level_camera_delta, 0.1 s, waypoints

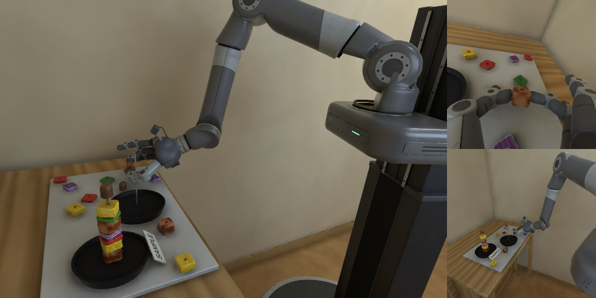R -276 390 811, -88 43 -19, -30 -20 93, 29, tips 0 -28 158, 30 95 177, 0 24 159, -30 95 176. Base. Camera 443, 2 35 94, 100 -7 0

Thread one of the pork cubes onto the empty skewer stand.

R510517511495494507485t500504498i500501500m500493497r500500500 B500500500
